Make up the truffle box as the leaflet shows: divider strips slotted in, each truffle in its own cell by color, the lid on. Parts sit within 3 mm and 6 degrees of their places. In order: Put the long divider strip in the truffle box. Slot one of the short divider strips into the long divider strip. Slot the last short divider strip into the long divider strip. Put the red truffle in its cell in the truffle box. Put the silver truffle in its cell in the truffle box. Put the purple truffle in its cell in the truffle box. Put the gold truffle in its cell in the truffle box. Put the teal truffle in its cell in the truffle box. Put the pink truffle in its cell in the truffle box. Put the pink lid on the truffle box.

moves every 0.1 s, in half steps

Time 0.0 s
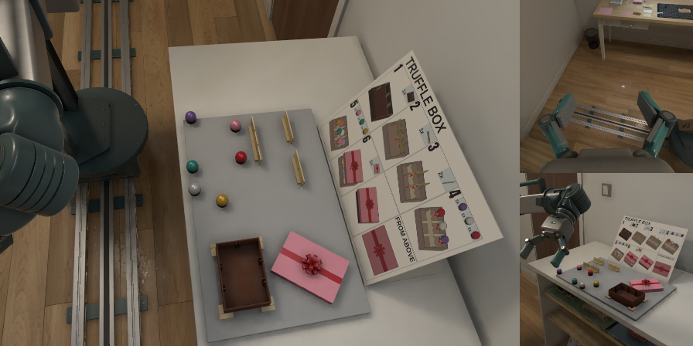C561 R406625280426557464456501590096e439596323

hold
R506502505500498500500
R516506515500494500497
R535516533500488500500
R557526556500480500497
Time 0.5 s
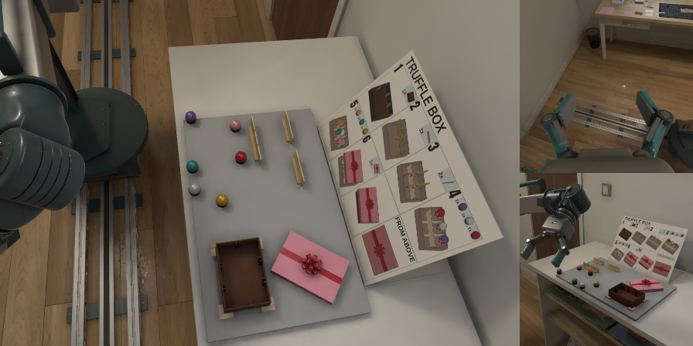C561 R409626282427557462454501589093e440597326

R575534575500474500500
R589540590500470500500
R596544596500468500500
R599548599500466500495
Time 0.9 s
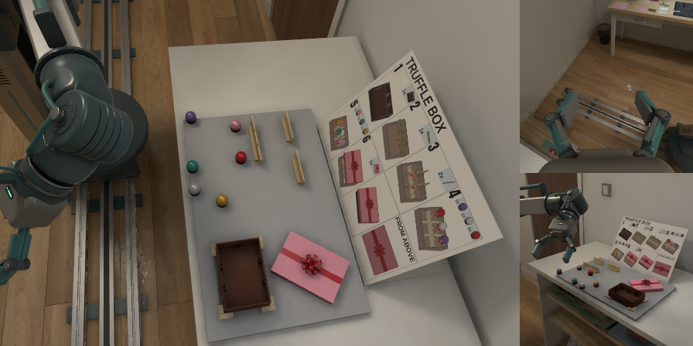C561 R422632295434557451441501581090e448603344

R601546597500466500500
R602546599500466500497
R601546600500466500500
R601548600500464500497
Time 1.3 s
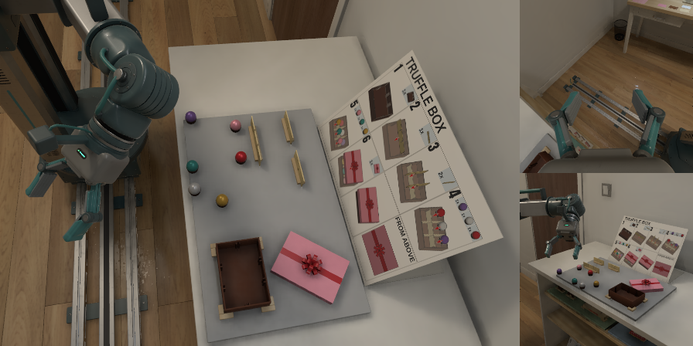C561 R438639310444557439427501568083e456610365

R601546600501464499500
R601546600501466499500
R602546599501466499500
R601546600500466500495
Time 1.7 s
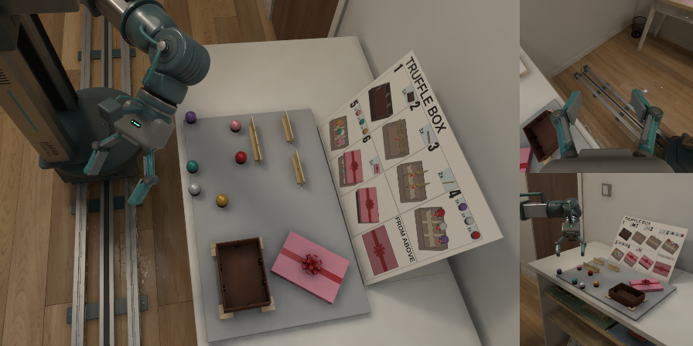C561 R455647326457557430415501553079e463616385

R601546600500466500500
R601546600500464500497
R601548600503464500500
R601546600501464499497
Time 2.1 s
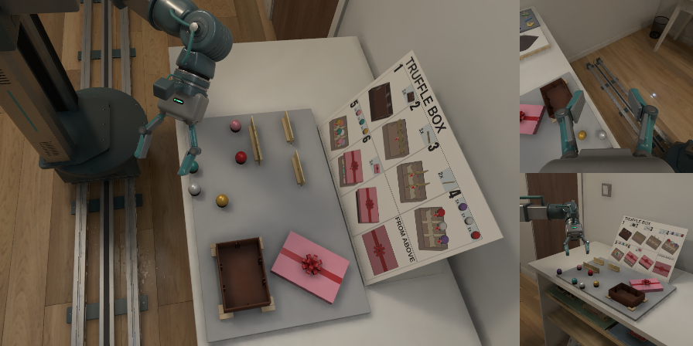C561 R471654342471556423406500535072e469623403

R601546600501466499500
R599546599500466500500
R599546596500466500500
R598548595500466500495
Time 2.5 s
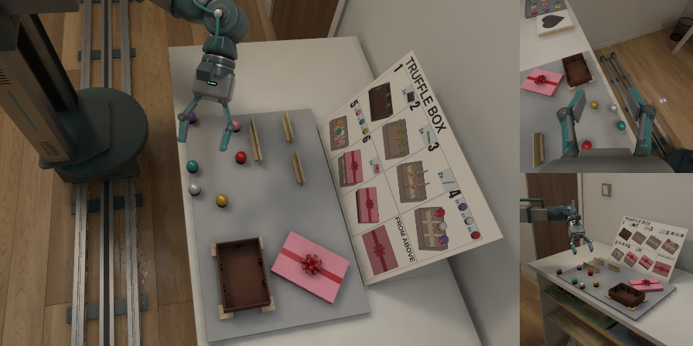C561 R488661358486556419401500517069e475629419

R595550592500468500500
R590552591503470500500
R586554587503470500500
R583556584503472500497
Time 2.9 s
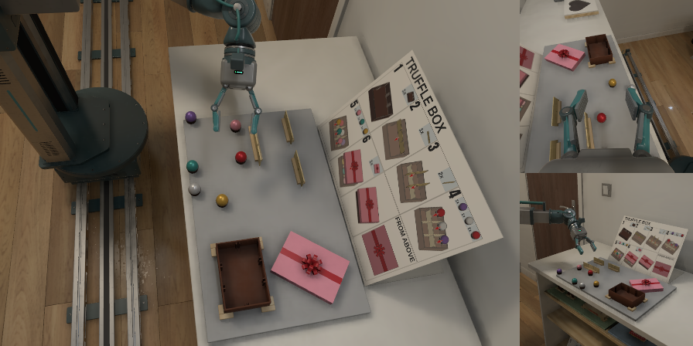C561 R503669373500557418400500500064e481636431

R577560576500472500500
R571564568500476500500
R554562553500480500500
R538554536
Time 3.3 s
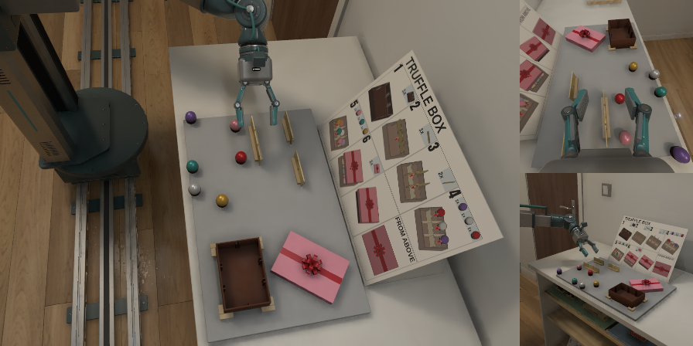C561 R515679384511556418401500486061e485644440

R520540520
R509522511501496499500
hold
hold
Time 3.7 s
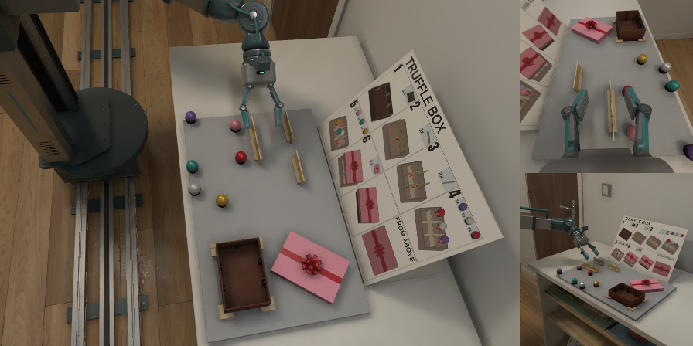C561 R517684387514557419401500483061e486648442

hold
hold
hold
R499504499500500500495
R499508499500500500484
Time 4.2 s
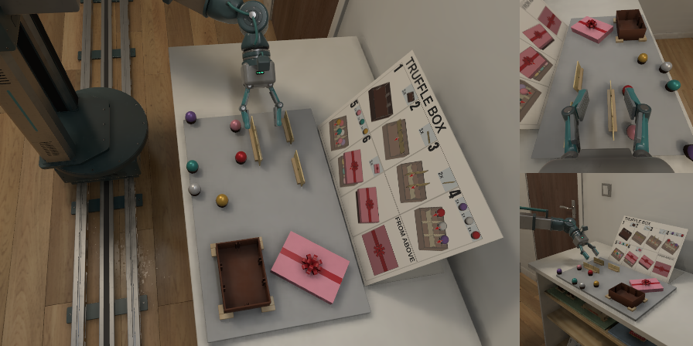C561 R517685387514557419401500483056e486648442

R497518497
R494526498500500500477
R490536496
R490544496500500500478
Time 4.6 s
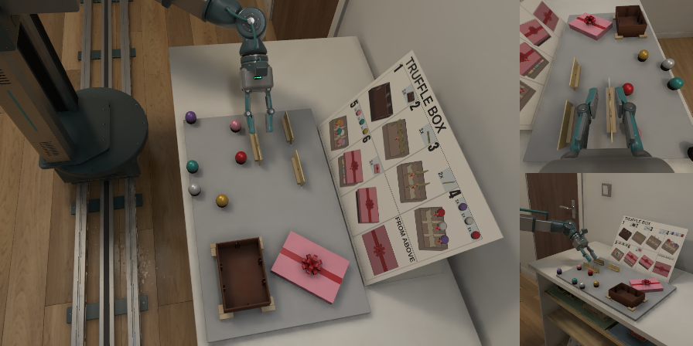C561 R516689386514557419402500483025e485651442

R490548496
R493548496500500500495
R494542498
R497536500
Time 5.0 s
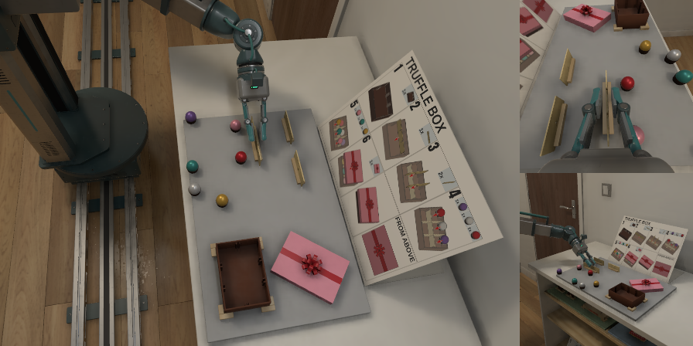C561 R515696386514556419402500483016e484658441

R499524501
hold
R500504500
R500500500500500500485
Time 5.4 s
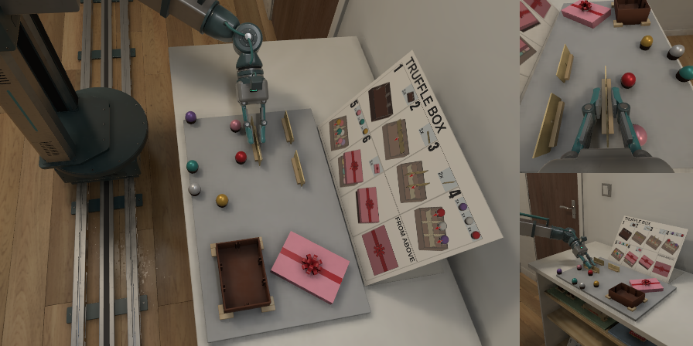C561 R515699386514557419402500483016e484660442

hold
hold
hold
hold
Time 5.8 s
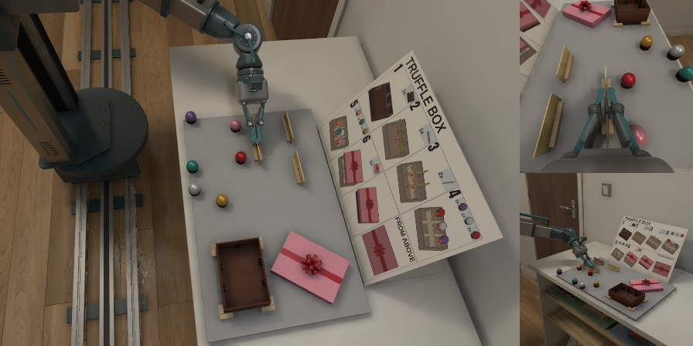C561 R515699386514557419401500483001e484660442

hold
hold
hold
R500486500
R500468497
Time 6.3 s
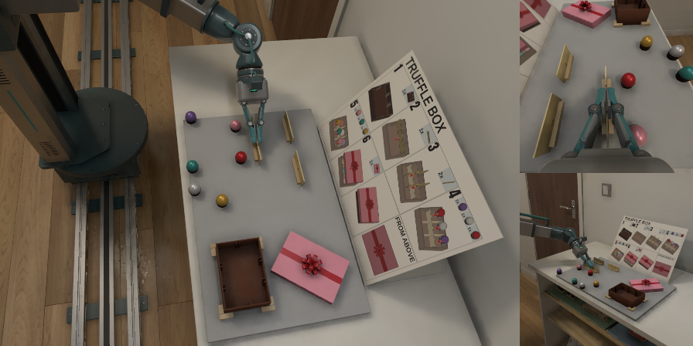C561 R515698386514557419402500483001e484660442

R499440483
R496420462
R493416427
R491428396
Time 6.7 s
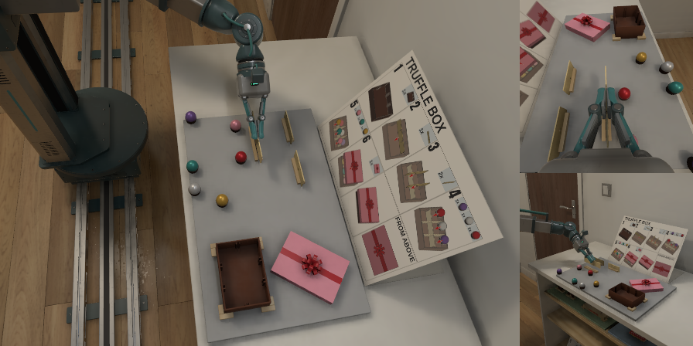C561 R514687381514557419401500483001e484650437

R491448372
R490464358
R488478353
R488486351
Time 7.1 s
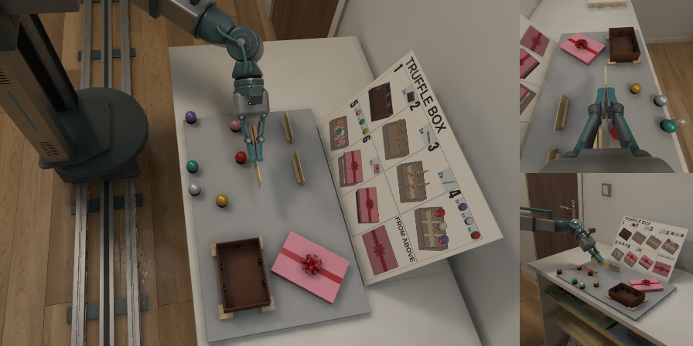C561 R513680359514557419401500483001e483645419

R487492352
R488498353
R489500356
R489504359
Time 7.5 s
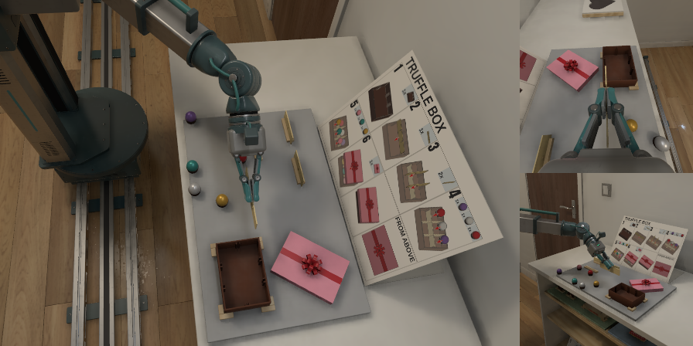C561 R510680336514557419401500483001e483644397

R489506362
R489510367
R490516376
R490524387
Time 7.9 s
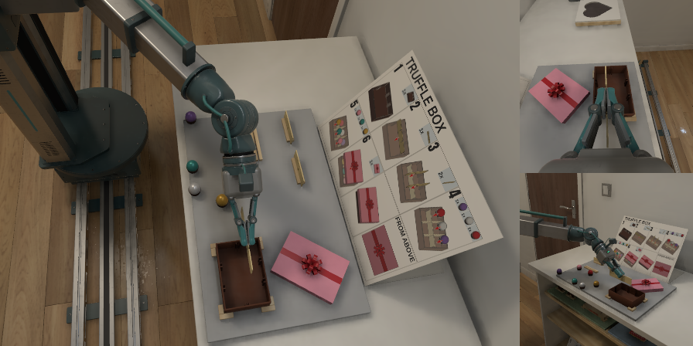C561 R509681314514557419402500483001e483646378

R494530417
R494532447
R496524475
hold
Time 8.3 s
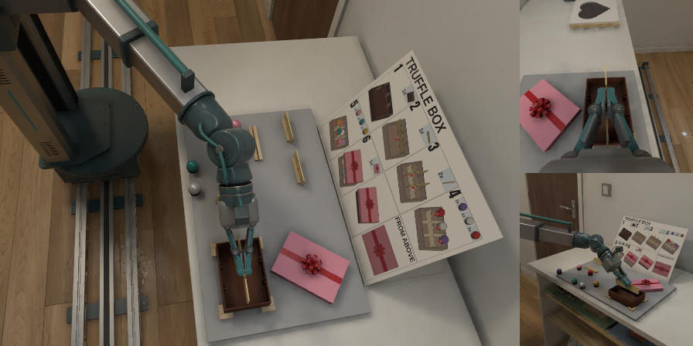C561 R508686303514557419401500483001e483650367

R500504497
hold
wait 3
R501502501
R503506503
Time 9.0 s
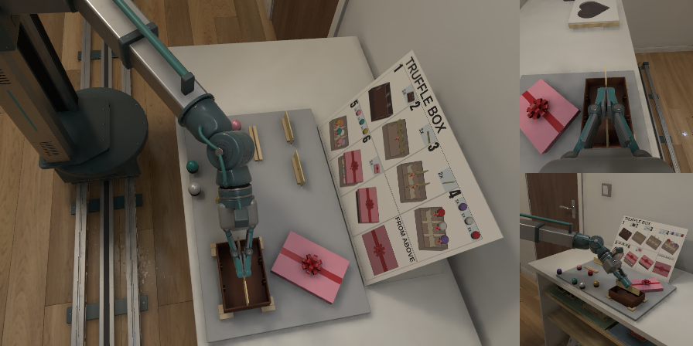C561 R508686303514557419401500483001e483651367

R503510505
R503512505
R502514504
R500514503
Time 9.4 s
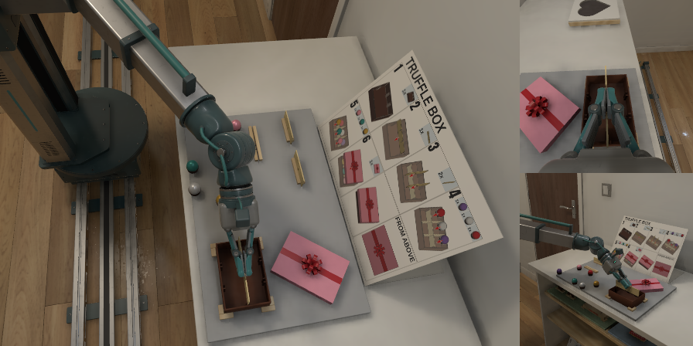C561 R508688303514556419402500483001e483652368

R500514500
R500514500501498501500
R500514500
R500514500
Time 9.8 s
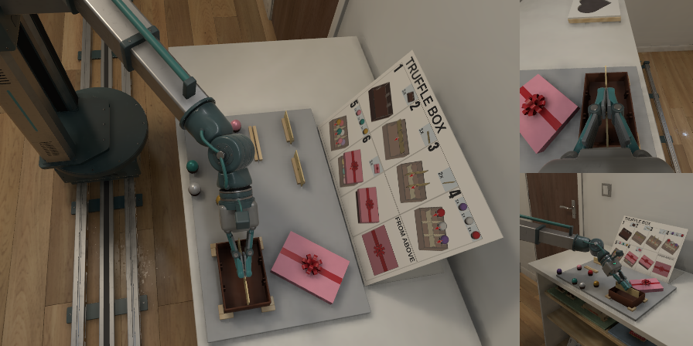C561 R508691303515557419402500482001e483654368

R500514500500500500500
R500514500
R500514500
R500514500
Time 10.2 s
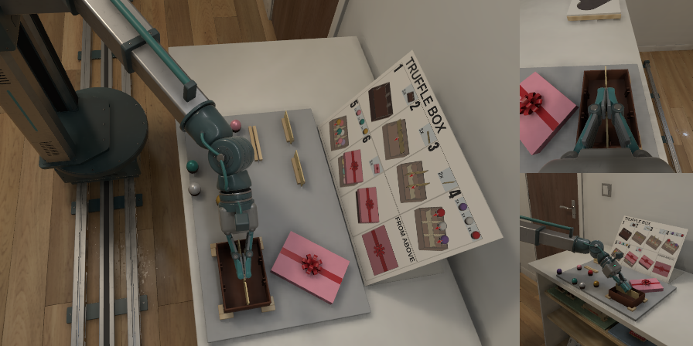C561 R508693303515557419402500482001e483656368

R500512500
R500512500
R500512500
R500514500
